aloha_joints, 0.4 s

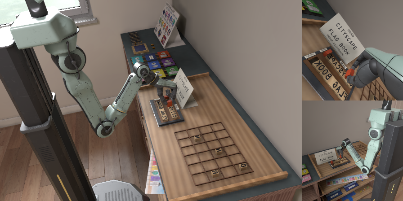R joints -21 2 134 -13 -99 -2, 500 124 943, 5 -17 -98, 97 24 0, 10, tips 20 36 148, 21 78 150, 8 54 76, -13 51 68. Torso joints 644. Base. Camera 280 -1024 1802, 9 81 -58, 98 -19 -12
[-0.374, 0.035, 2.338, -0.223, -1.732, -0.040, 0.09, 0.020, 0.036, 0.148, 0.021, 0.078, 0.150, 0.008, 0.054, 0.076, -0.013, 0.051, 0.068, 0.644, 0.000, 0.000, 0.000]

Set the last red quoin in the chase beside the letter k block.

[-0.698, 0.086, 2.240, -0.493, -1.816, 0.308, 0.00, 0.021, 0.048, 0.146, 0.023, 0.066, 0.147, 0.008, 0.054, 0.076, -0.013, 0.051, 0.067, 0.644, 0.000, 0.000, 0.000]
